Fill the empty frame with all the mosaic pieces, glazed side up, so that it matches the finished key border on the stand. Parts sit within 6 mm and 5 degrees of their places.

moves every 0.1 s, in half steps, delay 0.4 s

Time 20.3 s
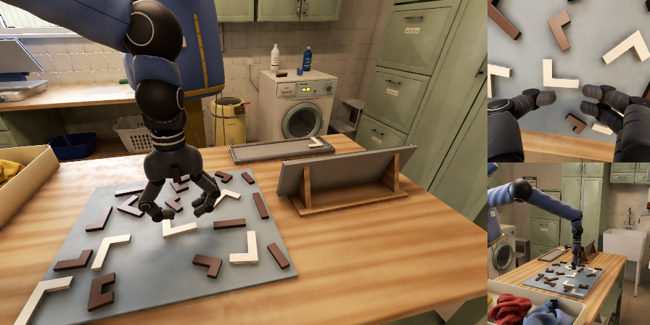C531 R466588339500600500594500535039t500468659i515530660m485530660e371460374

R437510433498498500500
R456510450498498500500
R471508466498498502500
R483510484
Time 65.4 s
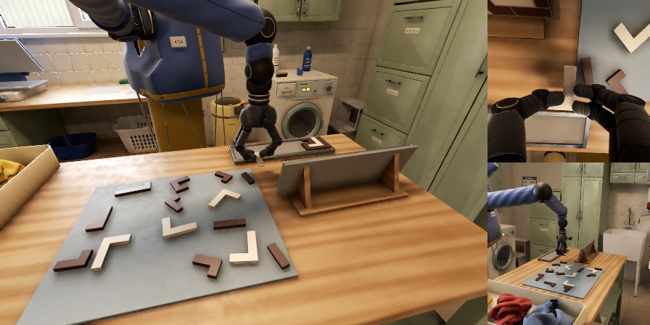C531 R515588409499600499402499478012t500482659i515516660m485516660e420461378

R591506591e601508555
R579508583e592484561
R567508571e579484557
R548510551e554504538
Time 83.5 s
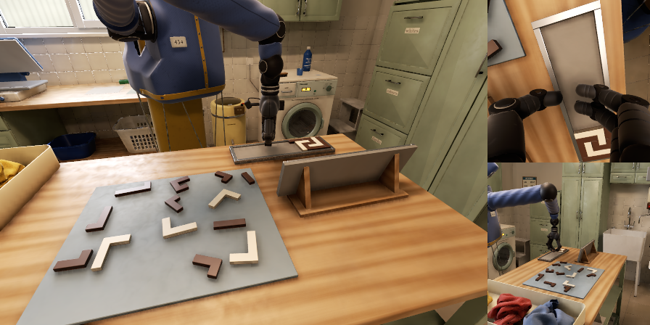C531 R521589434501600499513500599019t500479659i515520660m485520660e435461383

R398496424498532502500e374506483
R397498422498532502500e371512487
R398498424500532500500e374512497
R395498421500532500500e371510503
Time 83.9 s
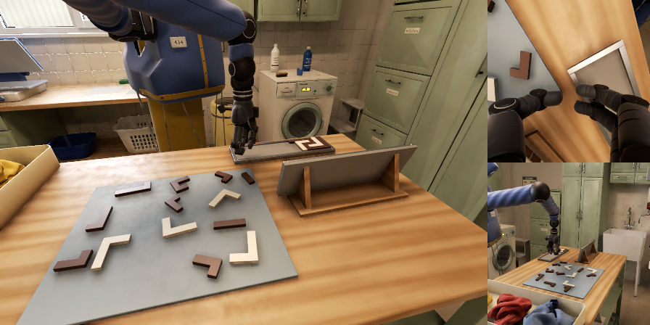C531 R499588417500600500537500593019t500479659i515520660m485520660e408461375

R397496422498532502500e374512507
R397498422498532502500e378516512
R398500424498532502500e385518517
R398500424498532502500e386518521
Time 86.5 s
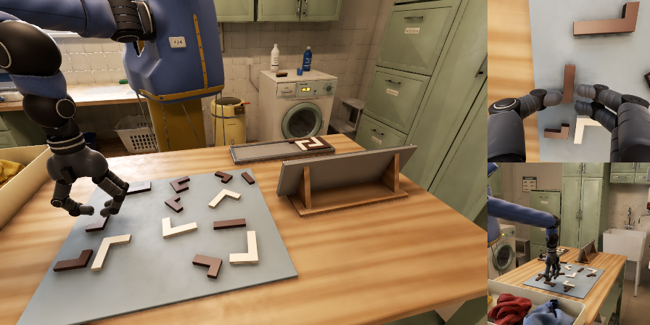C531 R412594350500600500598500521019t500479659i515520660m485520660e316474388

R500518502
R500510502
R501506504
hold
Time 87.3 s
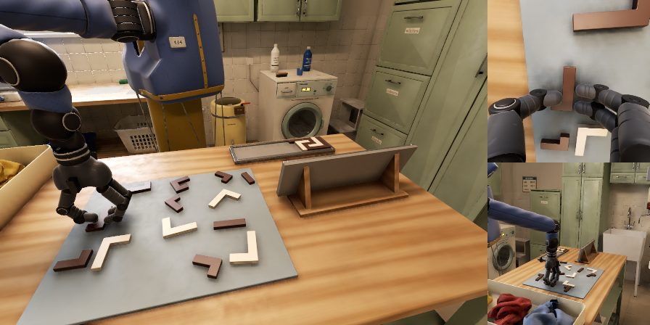C531 R412601351500600500598500520019t500479659i515520660m485520660e318477387

Rt500498500i500499500m500495500
R500498502t500500499i500498499m500499500
Rt500502498i500497498m500499499
hold
Rt500504499i500497499m500499499
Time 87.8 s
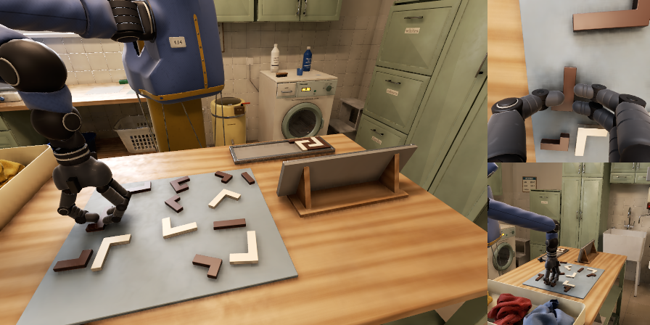C531 R412600351500600500598500520013t500482659i515517661m485517660e317477387

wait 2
R501492504t500504498m500498499
R503484506m500497499
R514474510t500505497i500496498e510490497
R525466518e517482493
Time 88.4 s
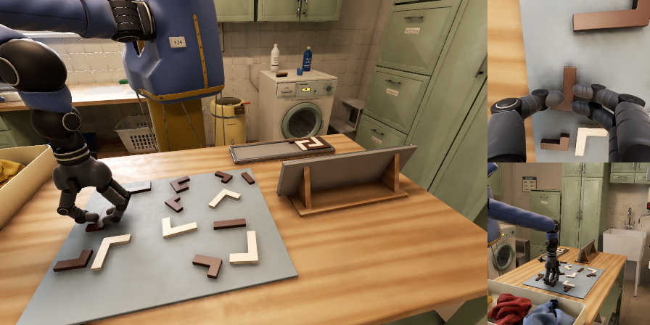C531 R412600350500600500598500520012t500481659i515516660m485516660e317477387

R548464533
R568466546
R590472561
R604478569i500495498m500496498e584482467
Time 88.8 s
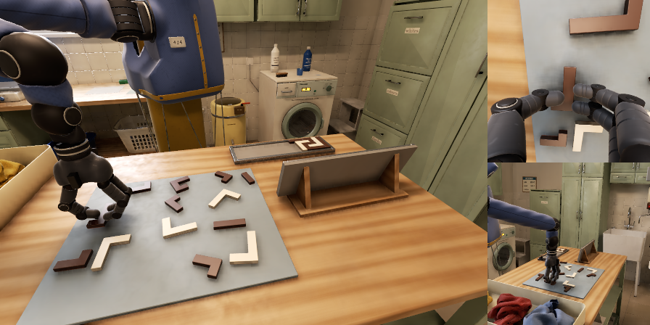C531 R414597352500600500598500520012t500482659i515516660m485516660e318476387

R610482574e598476467
R613484576500498500500e600480469
R613486576e605488472
R611488576e608492476
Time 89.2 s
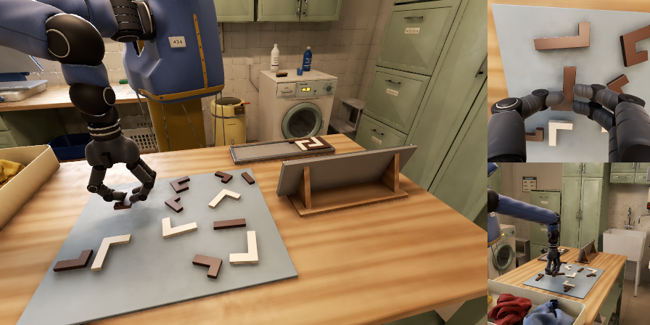C531 R430591362500600500598500520012t500482659i515516660m485516660e327472383

R611492576e610494479
R611492576e611496483
R611494576e614498489
R610494574e616500495
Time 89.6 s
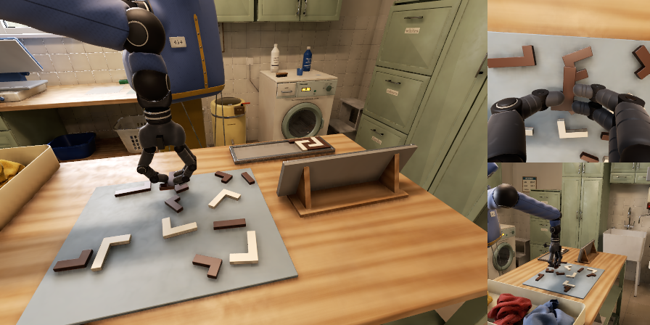C531 R454589378499600499598501521012t500482659i515516661m485516660e350467376

R613494576e621502500
R611496576e620502506
R609496577e623504514
R611496576500498498500e620508518
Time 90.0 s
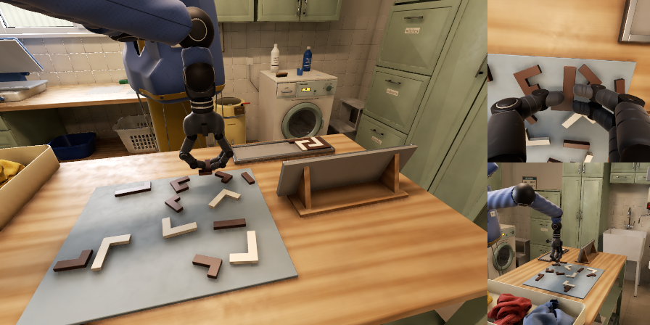C531 R478588394499600499598501521012t500482659i515516661m485516660e376465372

R610498574e617510523
R611500576e620512530
R611500576e619510537
R611502576e615514541
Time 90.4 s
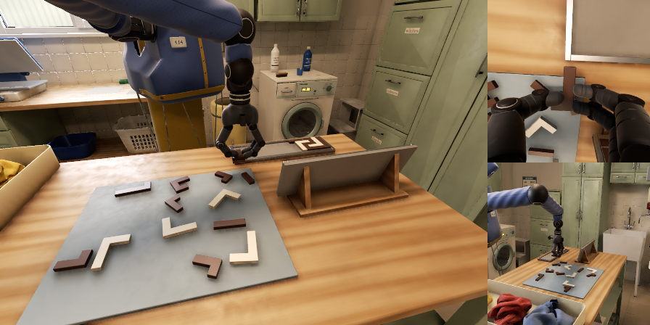C531 R502587410499600499598501521012t500482659i515516661m485516660e405464374

R608504575e610514546
R606506575e609512552
R595508567500498500500e602482561
R581510556e585482556
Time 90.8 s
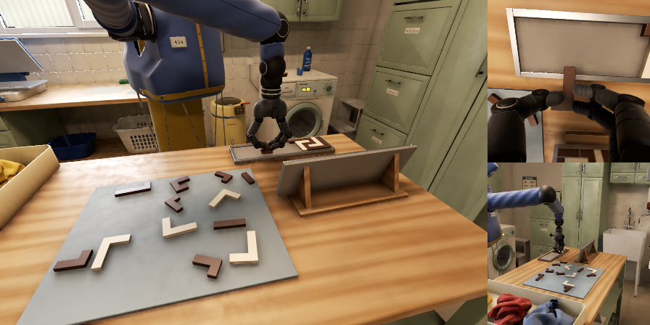C531 R526588426499600499598501521012t500482659i515516661m485516660e432465381

R559512542e559500540
R539514529
R523514517
R511512508
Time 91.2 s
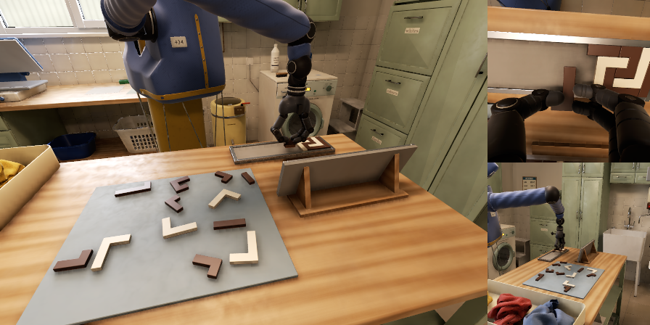C531 R548590440498600499598502522012t500482659i515516661m485516660e457465393

hold
R501500504500500498500
hold
hold
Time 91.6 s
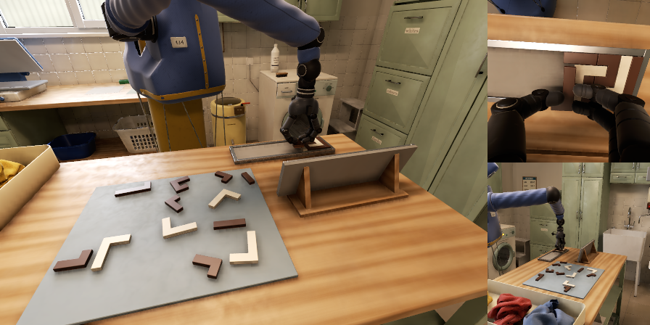C531 R555594445498600499598502522012t500482659i515516661m485516660e467466400

hold
hold
R498498502
hold
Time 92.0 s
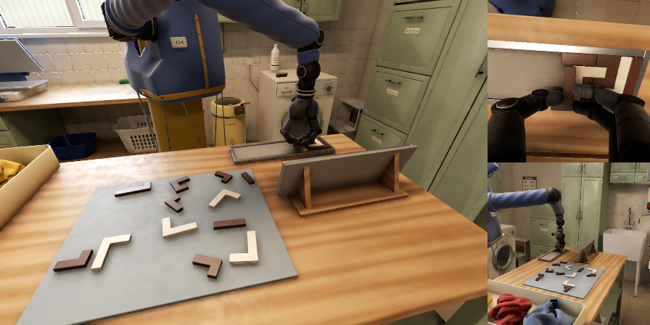C531 R556594446499600499598501522012t500482659i515516661m485516660e467467400

R498498502
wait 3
R498502502500500498500
R498508502502500498500
R498508502
R500506502
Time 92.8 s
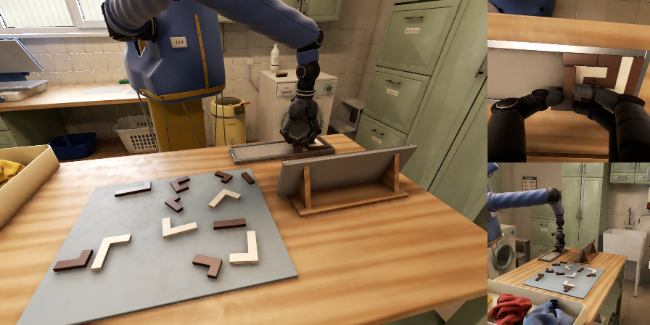C531 R555595446499600499598501522012t500482659i515516661m485516660e467467400

R501506504
R501504504
hold
hold
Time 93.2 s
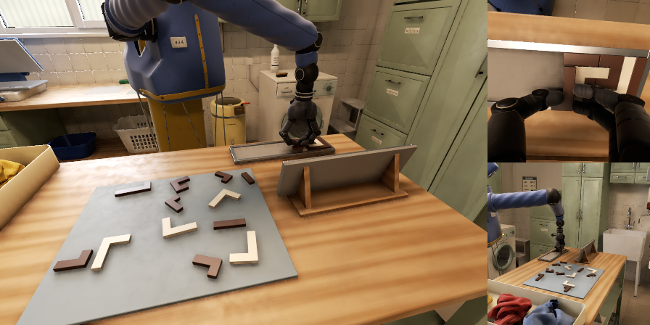C531 R555596445500600500598500522012t500482659i515516661m485516660e466468399

R501502504499500506500
R501502504498500510500
R503506504497500509500
R501508504
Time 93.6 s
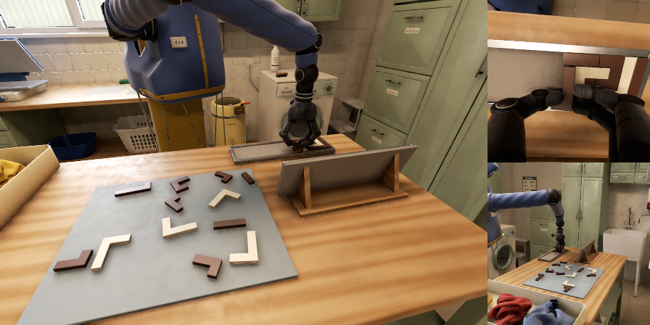C531 R555597446501600500598499522012t500481659i515515660m485516660e466469399

Rt500507496i500497500m500498500
hold
hold
Rt500504498i500498500m500499500
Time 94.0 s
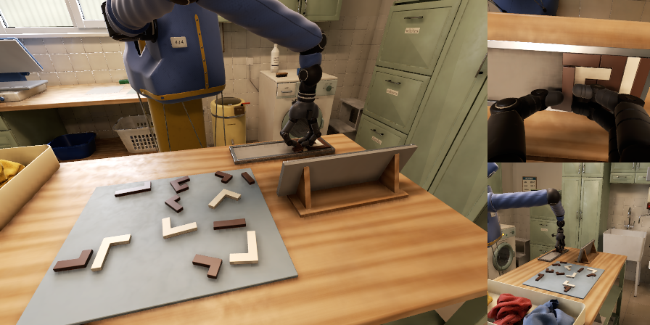C531 R555597446496600499597505522012t500480659i515515659m485515659e469469401

Rt500499500i500500499
Rt500498500i500501499m500501499
R500502502t500497500i500503500m500503500
Rt500497500m500504500
Ri500503500m500503500
